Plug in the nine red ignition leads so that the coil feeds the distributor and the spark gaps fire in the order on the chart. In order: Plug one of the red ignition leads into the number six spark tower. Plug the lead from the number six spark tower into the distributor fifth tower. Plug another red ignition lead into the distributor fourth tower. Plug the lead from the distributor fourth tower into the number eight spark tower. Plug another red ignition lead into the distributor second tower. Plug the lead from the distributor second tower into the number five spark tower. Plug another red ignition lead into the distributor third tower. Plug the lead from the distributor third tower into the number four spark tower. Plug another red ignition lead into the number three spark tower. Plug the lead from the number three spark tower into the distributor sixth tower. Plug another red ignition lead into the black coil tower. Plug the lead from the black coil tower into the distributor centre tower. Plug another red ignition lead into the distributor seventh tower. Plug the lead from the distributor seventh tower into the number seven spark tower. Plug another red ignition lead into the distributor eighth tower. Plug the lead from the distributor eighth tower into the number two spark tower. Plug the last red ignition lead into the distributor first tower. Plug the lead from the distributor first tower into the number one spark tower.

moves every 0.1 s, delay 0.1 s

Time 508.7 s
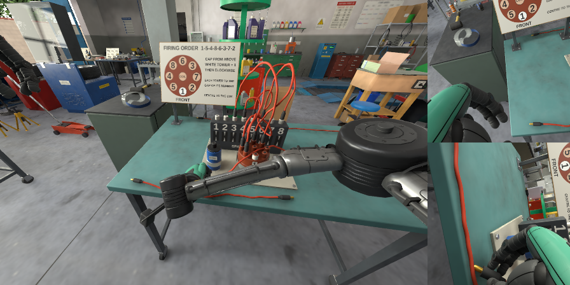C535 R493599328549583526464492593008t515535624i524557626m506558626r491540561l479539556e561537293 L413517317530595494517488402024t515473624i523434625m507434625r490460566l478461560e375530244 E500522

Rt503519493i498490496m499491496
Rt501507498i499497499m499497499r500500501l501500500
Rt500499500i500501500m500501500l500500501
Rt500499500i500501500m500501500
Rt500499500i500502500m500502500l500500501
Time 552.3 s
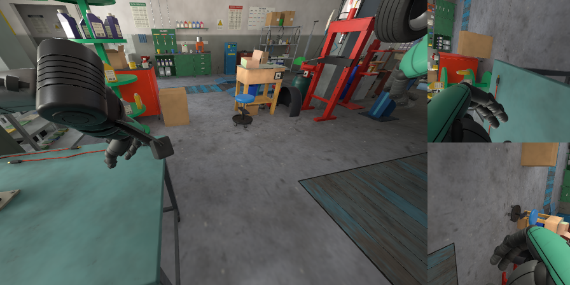C535 R592520312568570521446530578024t515528624i523566625m507566625r490540566l479539560e624520234 L446555313445584500483490402024t515473624i524434626m506434626r490460566l479461559e387517263 E501522

E615500
E635500
E642500
E634500
E614500
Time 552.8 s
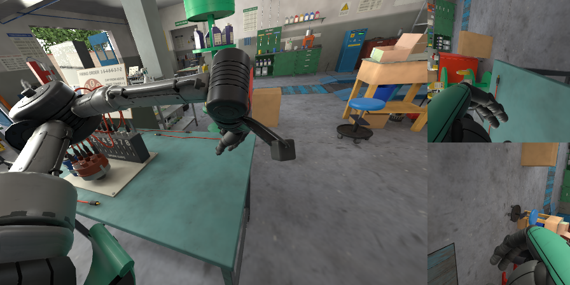C532 R625521240567570476503530595024t515528624i523566625m507566625r490540566l479539560e603521158 L508556328456584533428490431024t515473624i524434626m506434626r490460566l479461559e430518323 E538522

E582500
hold
hold
hold
hold
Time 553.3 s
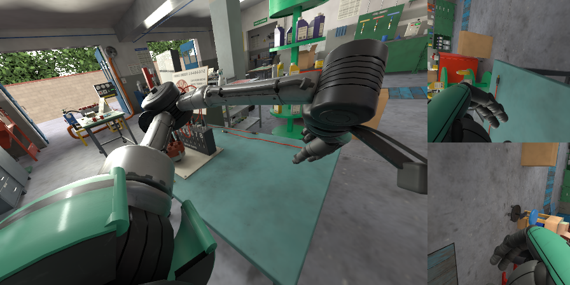C528 R621522196555570454536530588024t515528624i523566625m507566625r490540566l479539560e573522126 L542558319470584546409490460024t515473624i524434626m506434626r490460566l479461559e467519341 E559522

hold
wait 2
L500485501499500499500
L503472505496500498500
L514471524491497495500
L526479545487494492500
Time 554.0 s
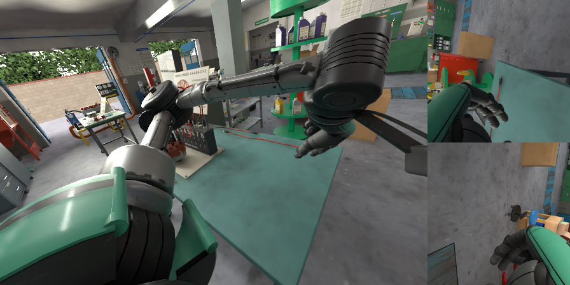C528 R621522195554570454536530588024t515528624i523566625m507566625r490540566l479539560e572522126 L543552319472585544408490461024t515473624i524434626m506434626r490460566l479461559e467518341 E559522

L532493558485492490500e493510503
L533506562486491490500e496510503
L532516562488491489500
L530522560490492489500
L529526559492492489500
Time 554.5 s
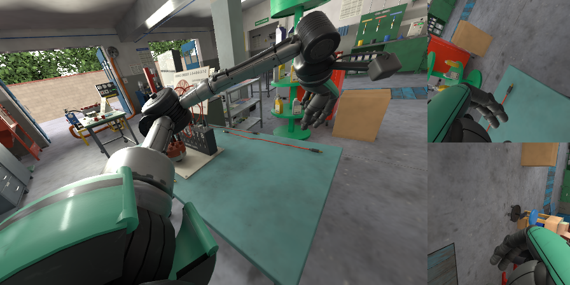C528 R621523195555570454536530588024t515528624i523566625m507566625r490540566l479539560e572522126 L558549343480596520413492452024t515473624i524434626m506434626r490460566l479461559e466523342 E559522

L528530558493492488500
L526534556493492487500e511514502
L525537554493492487500e514515501
L524541551494491486500e517517501
L523546547495491486500e519521500
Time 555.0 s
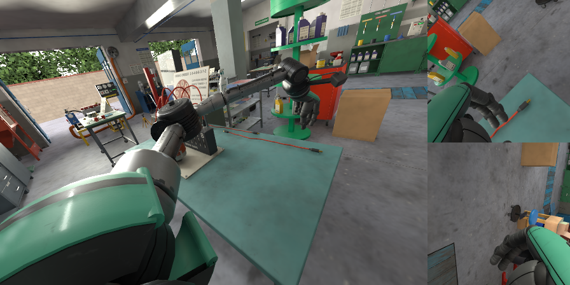C528 R621522195555570454536530588024t515528624i523566625m507566625r490540566l479539560e572522126 L575566375500600501421501439024t515473624i524434626m506434626r490460566l479461559e472530343 E559522

L521553540495492486500e517524498
L519555531495493486500e517526497
L514547516495495489500e513523497
L509534504496497493500e508517498
L505517499
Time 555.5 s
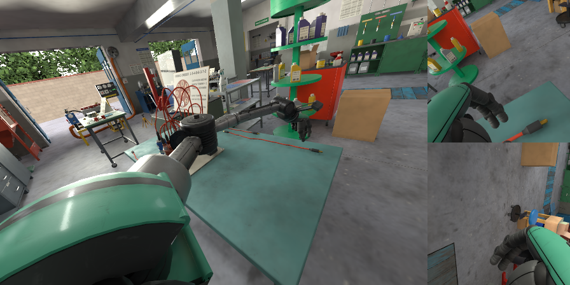C528 R621523195555570454536530588024t515528624i523566625m507566625r490540566l479539560e572522126 L586592393523597491431509428024t515473624i524434626m506434626r490460566l479461559e482542342 E559522

hold
hold
hold
hold
hold
hold
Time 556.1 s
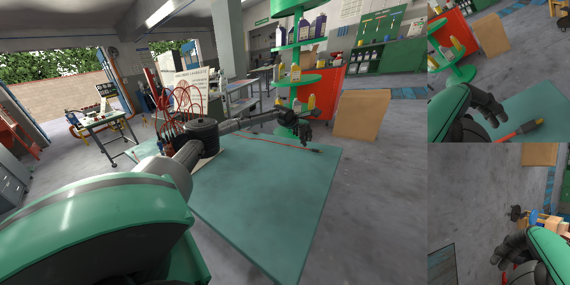C528 R621523195555570454536530588024t515528624i523566625m507566625r490540566l479539560e572522126 L588596393526596490432510427024t515473624i524434626m506434626r490460566l479461559e483544342 E559522

L500500499
hold
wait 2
L507503498500501500500
L513507496
L517510494500502500500
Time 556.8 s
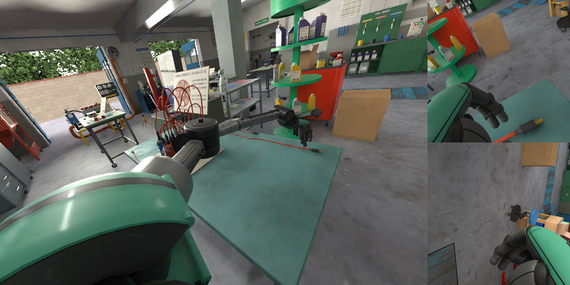C528 R621522195555570454536530588024t515528624i523566625m507566625r490540566l479539560e572522126 L589597392526596490432510428024t515473624i524434626m506434626r490460566l479461559e484544341 E559522

L515510495
L511510496
L506510497
L502510498
L501509498
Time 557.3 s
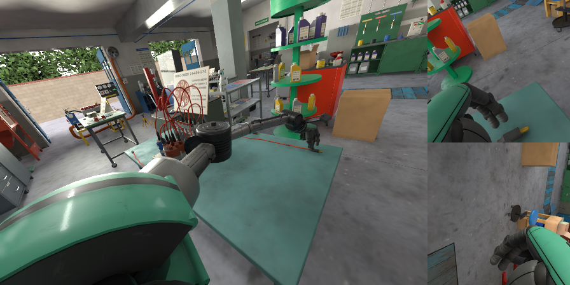C528 R621523195555570454536530588024t515528624i523566625m507566625r490540566l479539560e572522126 L595602390525596489430510429024t515473624i524434626m506434626r490460566l479461559e491547339 E559522

L500507499
L500505500
L500503501
L500501500
hold
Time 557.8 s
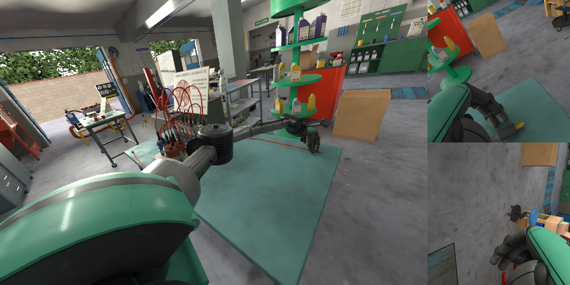C528 R621523195555570454536530588024t515528624i523566625m507566625r490540566l479539560e572522126 L595606390525596489430510429024t515473624i524434626m506434626r490460566l479461559e492549338 E559522

hold
Lt500497500i500504500m500503500
Lt500495500i500506500m500506500
Li500507500
Lt499495500i500507500m500506500
Lt499496500i500507500m500506500
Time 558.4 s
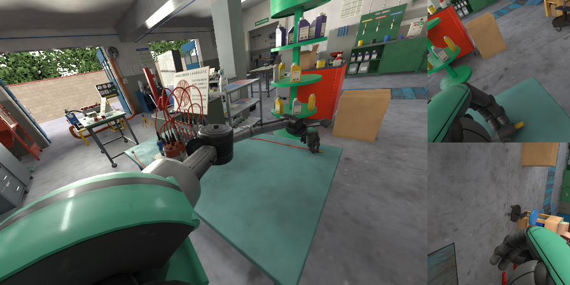C528 R621523195555570454536530588024t515528624i523566625m507566625r490540566l479539560e572522126 L595606390525596489430510429015t516469624i524439626m506439626r490460566l479461559e492549338 E559522

Lt499500500i499502499m500503500
L500502500t500491497i498506497m499504497r500500499
Lt502481493i498510496m499508495r500500497l500500497
Lt503473489i498513495m499511494l501500497
L500502500t503475490r500500497
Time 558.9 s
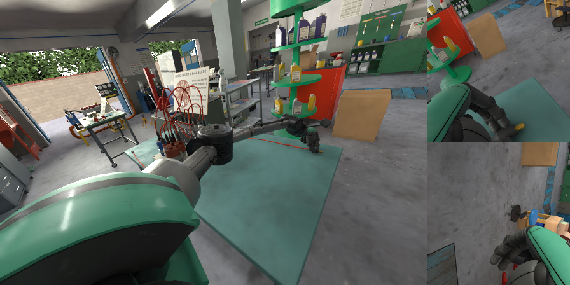C528 R621523195555570454536530588024t515528624i523566625m507566625r490540566l479539560e572522126 L595606390525596489430510429010t515467624i524442625m506442625r490460565l478461559e492549338 E559522

Li497514495m500512495r500500497l501499498
Ll500500498
Lm499512494r500500497l500500498
L501503499r500500497l500500498
hold
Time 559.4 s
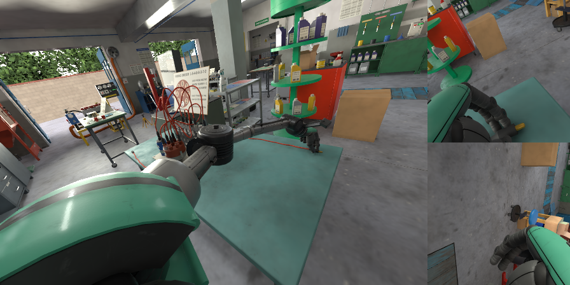C528 R621523195555570454536530588024t515528624i523566625m507566625r490540566l479539560e572522126 L596606390526596489431511429009t516466624i525443626m507442626r490460561l479460555e492549338 E559522

Lr500499497l500499498
hold
L500498500500500500500
L500487499502500497500r499499499l500499499
L501474495505501493500t502479492i497512495m500510495
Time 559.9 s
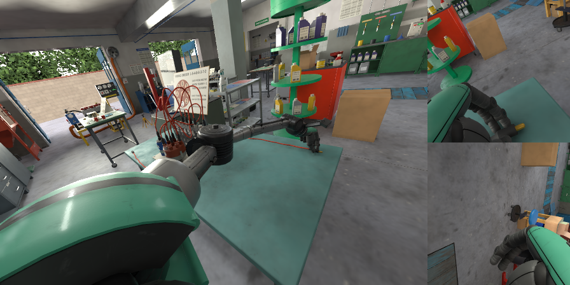C528 R621523195555570454536530588024t515528624i523566625m507566625r490540566l479539560e572522126 L596606390526596489431511429008t516466624i525443626m506442625r491459557l478459552e492549338 E559522

L502463481509505486500t501483494i497509496m500508496r499499499l500499499
L504459464511510481500r500498499
L504463450511515478500t502482494i497510496m499509496
L502468441510518478500t502480493i498512496m499511495
L498473436509518480500t503477491i498513495m500512494
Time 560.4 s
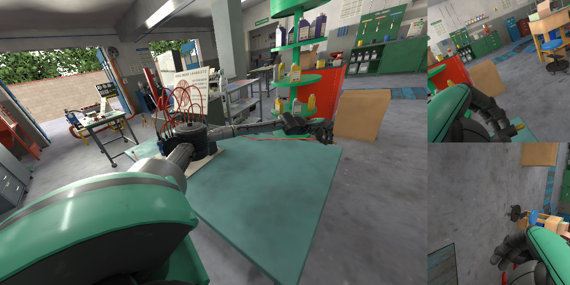C528 R621522195555570454536530588024t515528624i523566625m507566625r490540566l479539560e572522126 L598588377549587499429540442009t515466624i524443625m506442625r490457556l478458551e475546343 E559522

L494475435509518481500t503476490m500512494
L490477435509518482500
L485478436509517483500
L479480441509515484500
L475483448509514485500e472528487
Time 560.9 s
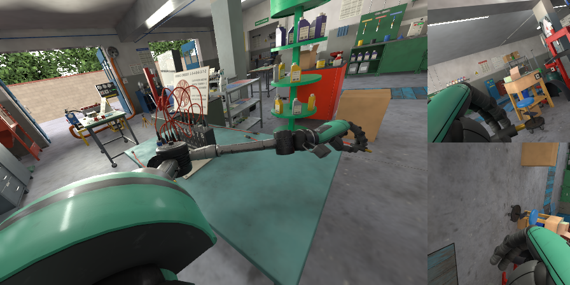C528 R621522195554570454536530588024t515528624i523566625m507566625r490540566l479539560e572522126 L593572340576564491436573476008t515466624i525444626m506442625r490457556l478458551e458558342 E559522

L472487461509511486500e472529484
L470491473508509487500
L467495482508507488500
L462496491509505488500
L456498497509503488500e465535460
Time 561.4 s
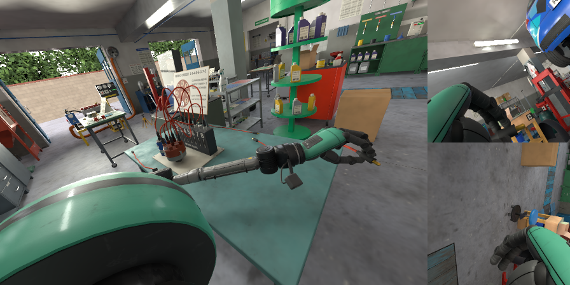C528 R621522195554570454536530588024t515528624i523566625m507566625r490540566l479539560e572522126 L577566323588546487453588498008t516466624i525444626m506442625r490457556l478458551e442573332 E559522

L447499504511502488500e461532452
L438501511512501489500
L432503515513499491500
L431503517513498493500
L431502518513497495500
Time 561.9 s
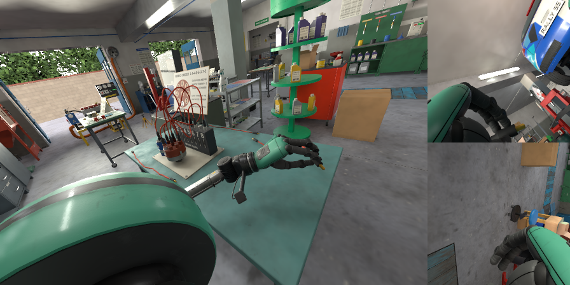C528 R621522195554570454536530588024t515528624i523566625m507566625r490540566l479539560e572522126 L546565327595531494471594519008t516466624i525444626m506442625r490457556l478458551e422587308 E559522

L432501518513496498500
L431500517512494500500e478495453
L431499516512493502500
L430498515512491503500
L430497514512490505500
